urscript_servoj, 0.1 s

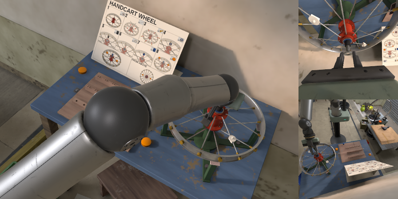R joints 41 45 21 78 11 24 -39, 728 -290 230, 64 0 -76, 0 100 0, 27. Torso joints 547. Camera 37 -334 916, 61 26 -75, 48 -87 9
servoj([0.7097, 0.7922, 0.3619, 1.3564, 0.1910, 0.4107, -0.6811])
rq_move(194)
set_torso([0.547])

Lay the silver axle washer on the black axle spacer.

servoj([0.7117, 0.7927, 0.3638, 1.3623, 0.1915, 0.4054, -0.6831])
rq_move(255)
